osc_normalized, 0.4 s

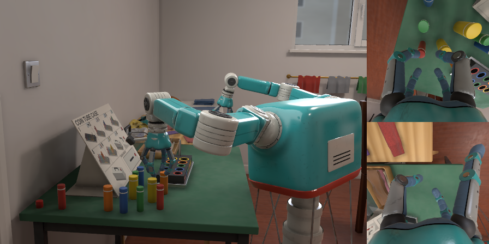R 619 -205 151, 25 4 -97, -97 9 -24, 31, tips 0 -22 123, 90 0 114, 0 22 123, -96 0 108. L 226 516 122, 0 -1 -100, 88 47 0, 45, tips 0 29 123, 29 0 123, 0 -29 123, -29 0 123. Base. Camera -619 1163 481, 73 -65 -19, -66 -75 1

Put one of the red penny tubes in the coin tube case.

[-0.002, 0.000, 0.001, 0.000, 0.000, 0.000, 0.51, 0.000, 0.000, 0.000, 0.000, 0.000, 0.000, 0.000, 0.000, 0.000, 0.000, 0.000, 0.000, -0.056, 0.055, -0.033, 0.006, -0.007, 0.009, 0.29, 0.000, 0.000, 0.000, 0.000, 0.000, 0.000, 0.000, 0.000, 0.000, 0.000, 0.000, 0.000, 0.000, 0.000, 0.000]
